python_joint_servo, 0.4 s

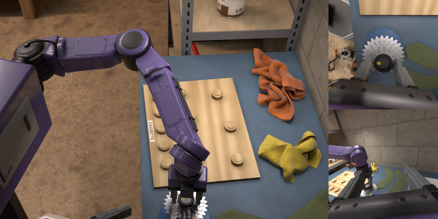R joints 132 88 56 136 -109 -11 -155, 505 -168 356, 73 68 -7, 69 -72 9, 94. L joints 103 19 74 77 75 98 127, 561 54 139, 0 0 -100, 98 20 0, 53. Torso joints 768. Base. Camera 673 -536 1210, -18 62 -76, 96 28 0
right.servo_j([2.295, 1.540, 0.974, 2.369, -1.895, -0.185, -2.713])
right.gripper.move(0.094)
left.servo_j([1.792, 0.326, 1.298, 1.339, 1.304, 1.712, 2.220])
left.gripper.move(0.053)
torso.move(0.768)
base.move(0.000, 0.000, 0.000)

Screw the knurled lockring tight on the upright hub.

left.servo_j([1.793, 0.324, 1.297, 1.337, 1.306, 1.712, 2.205])
left.gripper.move(0.032)
